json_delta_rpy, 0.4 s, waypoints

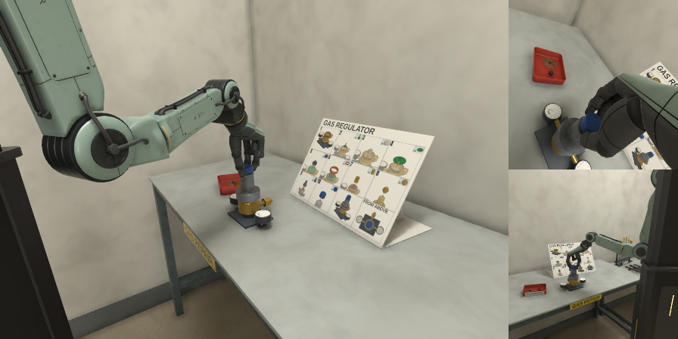R 319 464 963, 1 2 -100, 45 89 2, 30, tips 19 29 148, 31 77 149, 8 78 147, -14 52 67. Base. Camera 365 -385 1235, -3 95 -31, 100 1 -6

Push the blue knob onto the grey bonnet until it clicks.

{"arm": {"position": {"x": -0.3, "y": -0.4, "z": -2.6}, "rotation": {"roll": -0.9, "pitch": 0.6, "yaw": 0.1}, "grip": 0.13, "thumb": {"thumb_x": 4.1, "thumb_y": 35.3, "thumb_z": -12.1}, "index": {"index_x": -2.7, "index_y": -14.8, "index_z": -4.8}, "middle": {"middle_x": 0.1, "middle_y": -12.6, "middle_z": -3.3}, "ring": {"ring_x": 0.0, "ring_y": 0.0, "ring_z": -0.1}}, "base": {"forward": 0.1, "left": 0.0, "turn_left": 0.0}}
